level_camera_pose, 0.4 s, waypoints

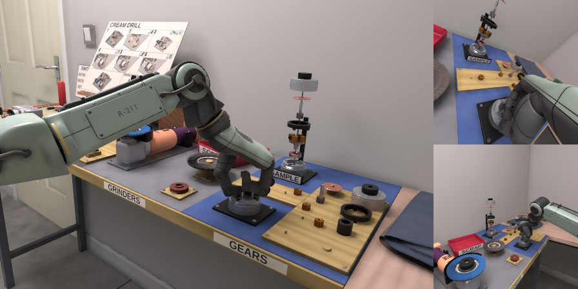R 72 305 615, 1 100 1, 100 -1 8, 0, tips 22 46 124, 26 64 125, 8 52 84, -13 49 75. Base. Camera 324, 1 30 95, 100 -5 0
R518576404501600501600499508000t500500500i500500500m500500500r500500500 B500500500

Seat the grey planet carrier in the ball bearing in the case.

R518575404500600500600500509022t496478511i495525510m500500504r500500505
